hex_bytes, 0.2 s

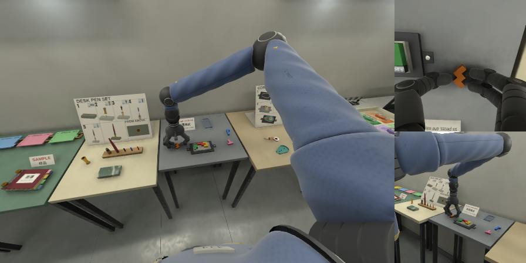R -131 656 566, 0 100 0, -99 0 -15, 32, tips 0 -28 158, 15 27 160, -15 27 160. Camera 1445, 0 68 73, 100 0 0

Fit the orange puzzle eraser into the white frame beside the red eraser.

800801800800800800DAA8008208008007E07FF8007DE7FF
